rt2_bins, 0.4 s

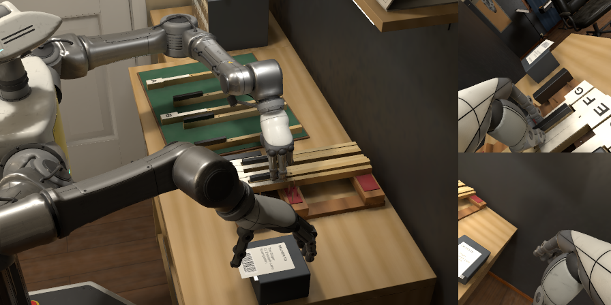R 471 -513 287, 0 0 -100, 100 0 0, 104, tips 9 -10 133, 25 112 135, 7 113 135, -11 113 131. L 614 -83 81, 9 -7 -99, 2 100 -6, 6, tips 16 -38 135, 26 -60 136, 7 -59 136, -11 -46 60. Base. Camera 228 -1284 1152, 17 76 -63, 97 -23 -1

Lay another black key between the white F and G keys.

0 128 128 128 128 128 128 0 128 128 128 128 128 128 128 128 128 128 128 128 128 128 128 128 128 128 236 127 144 133 130 120 131 129 119 132 128 128 128 128 128 128
